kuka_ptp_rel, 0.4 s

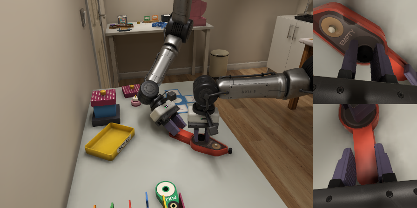R joints -31 23 -9 97 76 -65 72, 148 -186 36, -3 80 -60, 100 4 0, 31. L joints -15 -5 -55 90 -15 -86 90, 143 -94 41, 0 0 -100, 58 -82 0, 23. Torso joints 653. Base. Camera 703 209 519, -65 -58 -49, -65 76 -3

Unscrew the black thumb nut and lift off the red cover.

R: PTP_REL {A1 0.05, A2 -0.04, A3 -0.01, A4 -0.16, A5 0.01, A6 0.01, A7 -0.11}
R: GRIP(0.2)
L: PTP_REL {A1 4.61, A2 2.88, A3 -5.78, A4 -0.21, A5 5.16, A6 -1.69, A7 -13.02}
L: GRIP(38.4)
